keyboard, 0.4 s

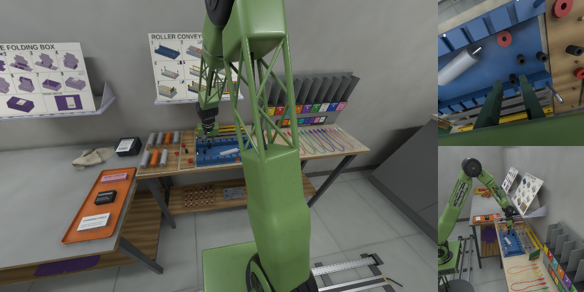R -59 570 664, -1 100 10, -100 0 -5, 32. Base. Camera 627, 0 66 75, 100 0 0

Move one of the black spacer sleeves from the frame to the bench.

> d1 f2 w10 q5
